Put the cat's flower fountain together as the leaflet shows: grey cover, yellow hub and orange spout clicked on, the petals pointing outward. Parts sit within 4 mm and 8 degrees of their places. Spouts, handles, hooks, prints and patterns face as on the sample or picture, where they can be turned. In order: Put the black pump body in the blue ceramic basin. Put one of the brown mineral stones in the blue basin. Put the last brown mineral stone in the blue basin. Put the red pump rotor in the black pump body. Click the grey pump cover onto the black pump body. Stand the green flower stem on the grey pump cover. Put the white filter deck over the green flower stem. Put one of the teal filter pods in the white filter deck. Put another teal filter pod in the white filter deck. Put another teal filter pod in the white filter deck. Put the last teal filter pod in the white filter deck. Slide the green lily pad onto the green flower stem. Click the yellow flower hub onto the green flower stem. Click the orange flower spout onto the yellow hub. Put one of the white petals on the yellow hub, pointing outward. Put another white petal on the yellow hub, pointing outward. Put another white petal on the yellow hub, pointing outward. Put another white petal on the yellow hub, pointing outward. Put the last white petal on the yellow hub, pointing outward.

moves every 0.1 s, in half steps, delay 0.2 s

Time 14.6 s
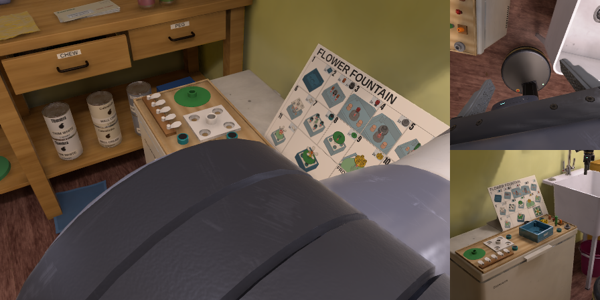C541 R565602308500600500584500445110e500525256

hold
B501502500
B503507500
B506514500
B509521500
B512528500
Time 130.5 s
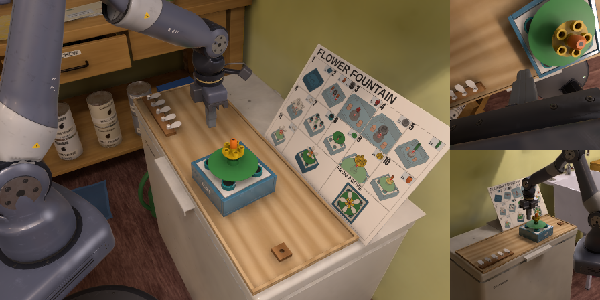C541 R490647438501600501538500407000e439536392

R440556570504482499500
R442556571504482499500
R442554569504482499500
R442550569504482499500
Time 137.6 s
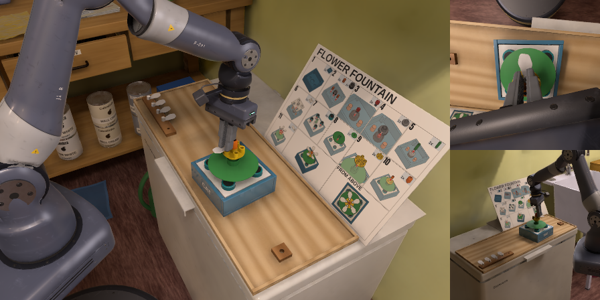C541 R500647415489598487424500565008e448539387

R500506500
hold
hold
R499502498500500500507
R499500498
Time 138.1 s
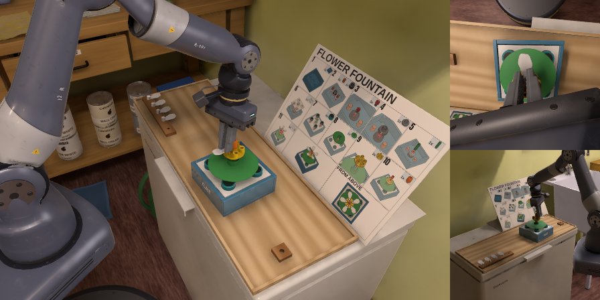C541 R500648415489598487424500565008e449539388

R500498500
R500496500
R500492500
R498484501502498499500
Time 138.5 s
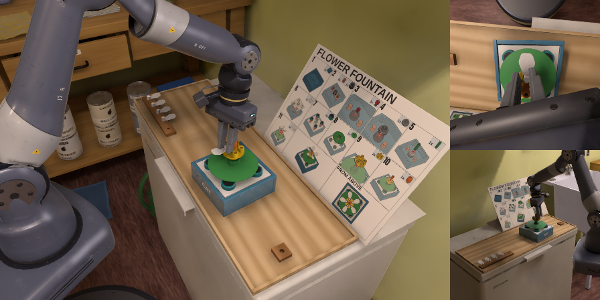C541 R500648415489598487424500565015e449539388

R493464504502484499500
R485450512502466499500
R470468535502448499500
R455498557502438499500
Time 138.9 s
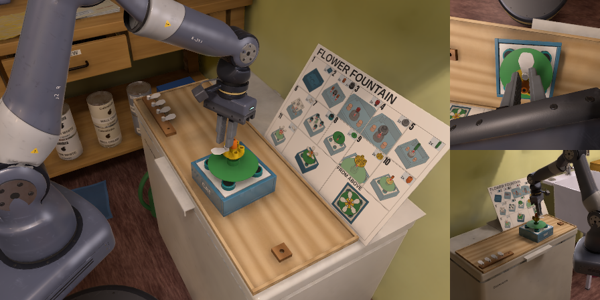C541 R499642415490599487418500558015e446537387

R451520567502434499500
R453528566504434499500
R456534568504432501500
R456538568502432501513
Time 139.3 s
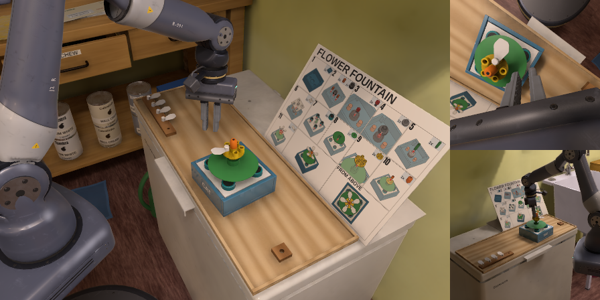C541 R490643428497599485401500514015e440535390

R456542568502432501500
R455540566504434501500
R456540568505434503500
R458540567505432503500
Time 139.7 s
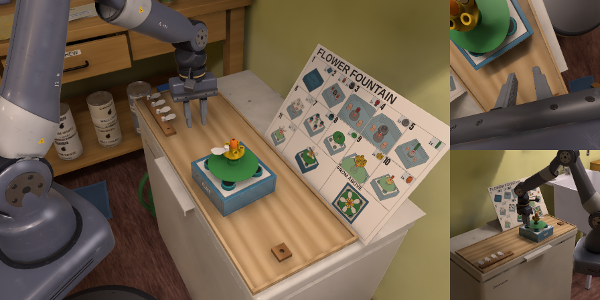C541 R480651443504599487407499463028e437538399

R458540567503432503500
R457540565503434503500
R457540565503434503500
R457538565503436503500
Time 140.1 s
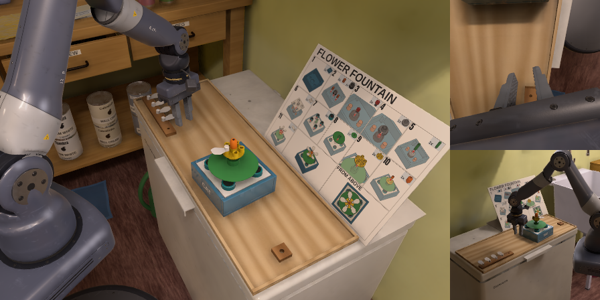C541 R470661458508599492438499422028e435543409

R456536568503436503500
R454534568501432504500
R459528563501432502500
R465520555501434502500
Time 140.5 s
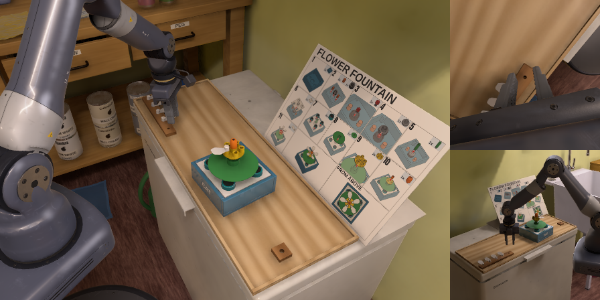C541 R460669474508600497483499401028e432550419

R475512540501442504500
R484506525501452504500
R492500510501474502500
hold
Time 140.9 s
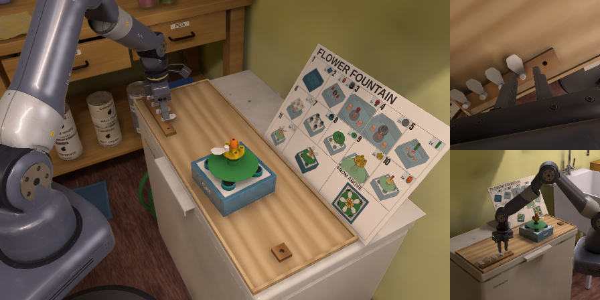C541 R453674485506600500530499405028e429556427

hold
hold
R501510498500498500500
R502520499
R500520500502498499500
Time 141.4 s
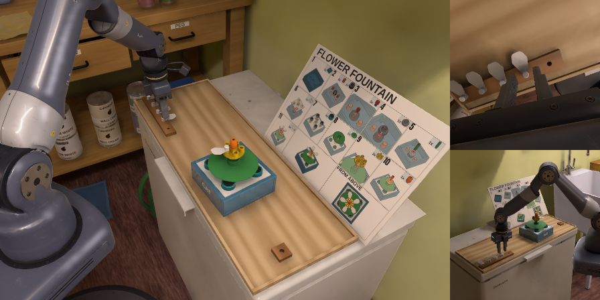C541 R453674486506600501537499407028e429556427

R499514498502498499479
hold
hold
R501498498500502500500
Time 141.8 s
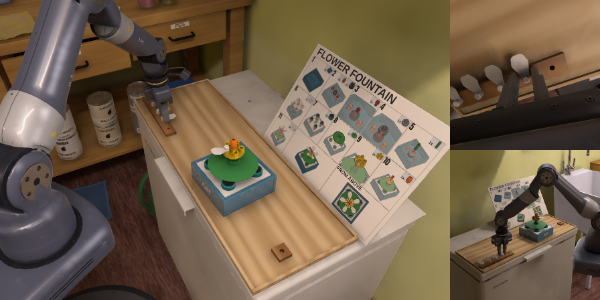C541 R453678486506600501539499408018e429559429

hold
hold
hold
R499482498
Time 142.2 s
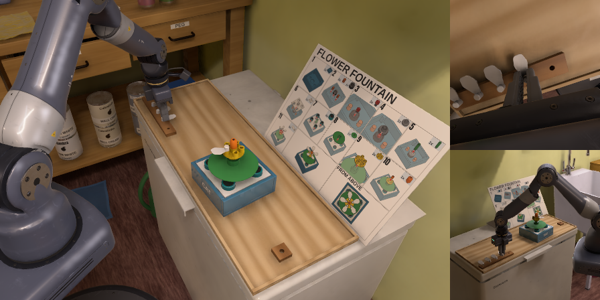C541 R453678486506600501538499408008e429559429

R505464495500498500500
R521448476500494500500
R541442452501488498500
R555438434503480497500
R563438425501476498500
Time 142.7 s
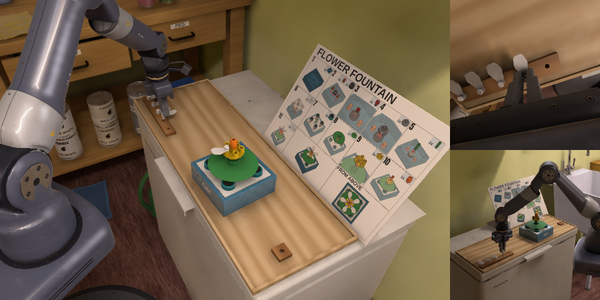C541 R455672484506600501540499408008e429555426

R570442420501476498500
R572446419501476498500
R573452417503474497500
R571458417503474497500
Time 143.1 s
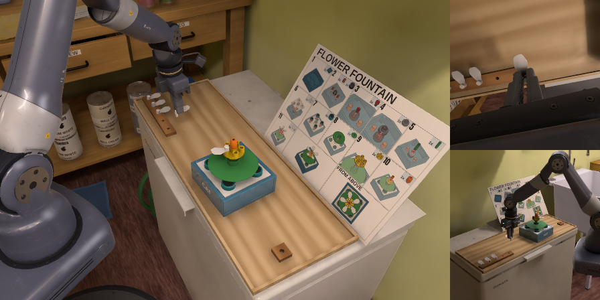C541 R468659469508600505555500416008e433543411

R574462412501474496500
R574466412501476496500
R575472414503476497500
R575476414503474497500
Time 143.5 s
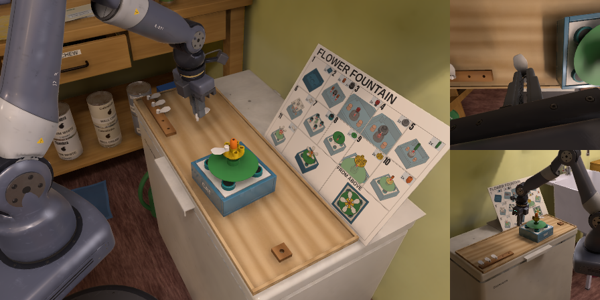C541 R485649450509599508570500429008e436537396

R568482422503474497500
R557488435501476498500
R543494451501478498500
R527498468501482498500
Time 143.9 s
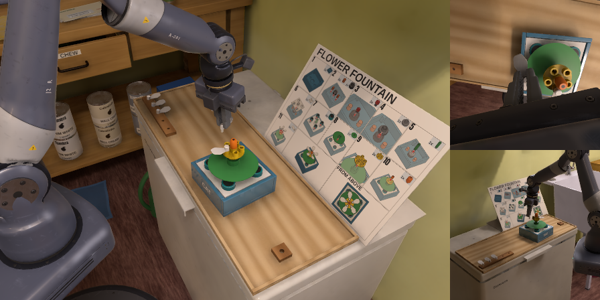C541 R501644432509599513582500443008e441534386

R512500484502490499500
hold
hold
hold
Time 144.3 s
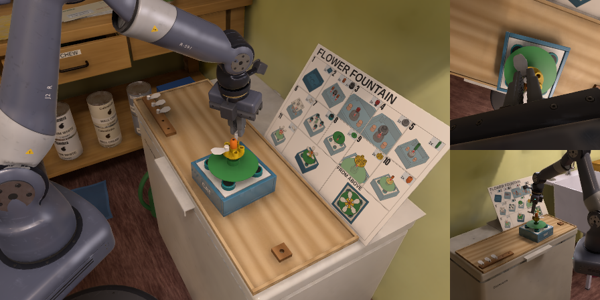C541 R508643424508598516589500454008e444535382

R499498498
hold
R500500500499498498500
R501504502499496498500
hold
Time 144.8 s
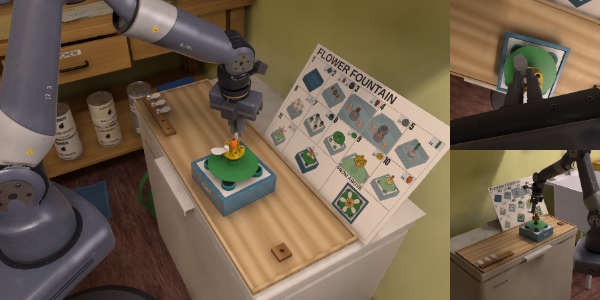C541 R508643424508598516589500455008e444535382

R500504500
R500508500
R498510499
R498508499
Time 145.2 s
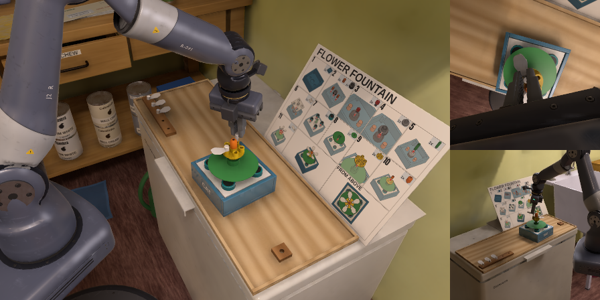C541 R508644424508598516590500456008e444535383

R500508500
R500510500
R499510498
R499512498
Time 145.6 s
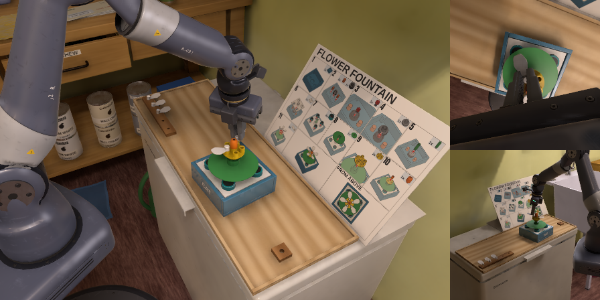C541 R508646425508598516590500456008e445536383

R499512498
hold
hold
R498502499499500502507
